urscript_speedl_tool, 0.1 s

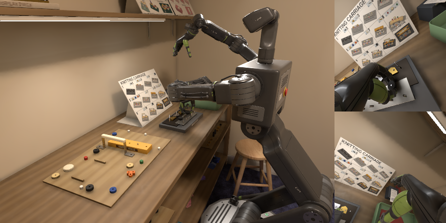R 90 189 1438, 0 100 0, -80 0 59, 96, tips 15 -12 123, 21 106 124, 4 106 125, -13 107 122, -28 104 102. L 120 523 1306, 0 100 -1, 95 -1 -32, 18, tips 17 -30 124, 23 -63 125, 6 -62 125, -10 -40 62, -21 -39 56. Base. Camera 574, -1 37 93, 100 1 0

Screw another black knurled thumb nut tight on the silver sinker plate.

speedl(in_tool([0.000, 0.000, 0.000, 0.00, 0.00, 0.00]), a=5) # right
rq_move(0) # right
set_thumb([0.000, 0.000, 0.000]) # right
set_index([0.000, 0.000, 0.000]) # right
set_middle([0.000, 0.000, 0.000]) # right
set_ring([0.000, 0.000, 0.000]) # right
set_little([0.000, 0.000, 0.000]) # right
speedl(in_tool([-0.008, 0.001, 0.007, 0.00, -0.01, 1.12]), a=5) # left
rq_move(247) # left
set_thumb([0.002, -0.040, -0.019]) # left
set_index([0.000, 0.020, -0.010]) # left
set_middle([0.001, 0.027, -0.001]) # left
set_ring([0.000, 0.001, -0.014]) # left
set_little([-0.009, -0.002, -0.009]) # left
set_base([0.000, 0.000, 0.00])
